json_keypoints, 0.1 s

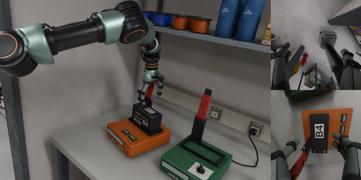R 437 -668 220, -3 -10 -99, -56 82 -7, 85, tips 0 -52 146, 12 51 147, -12 50 147. L 313 325 409, 0 0 -100, 0 -100 0, 126, tips 0 75 145, 12 -74 147, -12 -74 147. Camera -486 -512 634, 92 -8 -38, -5 -99 10
{"right": {"points": [440.1, -656.1, 339.3, 466.3, -711.4, 223.4, 407.1, -624.7, 216.5], "thumb": [0.0, -51.8, 145.7], "index": [11.5, 50.6, 146.8], "middle": [-11.5, 50.5, 146.8]}, "left": {"points": [313.2, 324.7, 528.9, 313.0, 251.8, 408.8, 313.0, 397.9, 408.9], "thumb": [0.0, 75.1, 145.4], "index": [11.5, -74.1, 146.5], "middle": [-11.5, -74.1, 146.5]}}

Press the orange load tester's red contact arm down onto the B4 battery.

{"right": {"points": [449.5, -651.4, 373.4, 479.9, -722.1, 267.3, 420.1, -637.7, 246.4], "thumb": [0.0, -52.9, 145.5], "index": [11.5, 50.9, 146.8], "middle": [-11.5, 50.8, 146.8]}, "left": {"points": [313.9, 325.0, 528.8, 313.8, 251.9, 408.8, 313.8, 398.0, 408.8]}}
